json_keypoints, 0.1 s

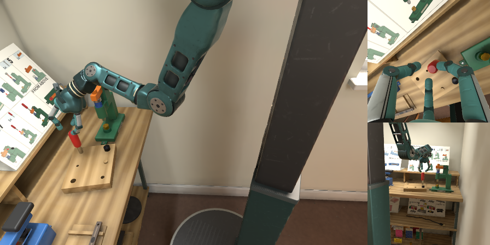R 600 72 993, 31 21 -93, -65 -67 -37, 40, tips 0 -28 153, 24 14 152, -24 14 153. Base. Camera -69 479 1543, 33 -69 -65, -91 -41 -4
{"arm": {"points": [563.2, 46.5, 1104.8, 619.4, 91.7, 1004.4, 580.9, 51.9, 982.6], "thumb": [0.0, -27.9, 152.7], "index": [24.3, 14.1, 152.3], "middle": [-24.5, 14.1, 152.6]}, "base": [0.0, 0.0, 0.000]}

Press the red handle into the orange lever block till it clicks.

{"arm": {"points": [562.9, 45.6, 1096.7, 619.1, 90.8, 996.3, 580.7, 50.9, 974.5], "thumb": [0.0, -27.7, 152.9], "index": [24.2, 14.1, 152.6], "middle": [-24.8, 13.8, 152.5]}}
